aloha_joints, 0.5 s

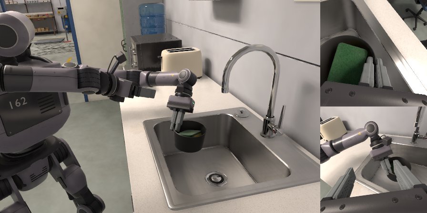R joints 122 -2 -120 67 9 27 -64, 513 188 1143, 16 90 -41, 98 -18 -1, 86. L joints 76 42 -59 54 -72 89 -73, 580 288 967, 8 -65 -76, -99 -11 -1, 8. Torso joints 345. Camera 1002 -413 1426, -52 75 -41, 83 55 -5
[1.325, 0.734, -1.025, 0.941, -1.262, 1.556, -1.277, 0.08, 2.126, -0.028, -2.090, 1.170, 0.156, 0.467, -1.114, 0.91, 0.345]

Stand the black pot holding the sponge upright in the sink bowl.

[1.139, 0.627, -1.047, 0.768, -1.290, 1.378, -1.480, 0.00, 2.127, -0.027, -2.090, 1.172, 0.156, 0.468, -1.114, 0.91, 0.345]
